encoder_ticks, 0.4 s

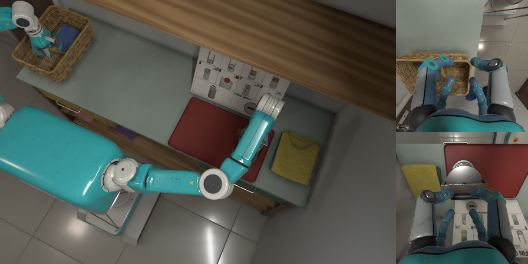R joints 89 99 -70 70 101 -108 -51, 395 -627 289, 0 -1 -100, 72 69 -1, 47, tips 0 -30 123, 30 0 123, 0 30 123, -30 0 123. L joints 114 81 -85 113 -61 95 -79, 386 287 282, -1 1 -100, -71 -71 0, 46, tips 0 30 123, 29 0 123, 0 -29 123, -30 0 123. Torso joints 380. Base. Camera -44 -583 1330, 31 14 -94, 40 -92 0
3061,3176,1251,2848,3198,821,1471,47,0,-30,123,30,0,123,0,30,123,-30,0,123,3348,2968,1082,3336,1359,3126,1148,46,0,30,123,29,0,123,0,-29,123,-30,0,123,380,0,0,2048

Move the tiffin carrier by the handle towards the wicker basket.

3033,3183,1245,2869,3209,855,1475,47,0,-30,123,30,0,124,0,30,123,-30,0,123,3348,2967,1082,3336,1359,3126,1148,47,0,30,123,30,0,123,0,-30,123,-30,0,123,380,0,0,2048
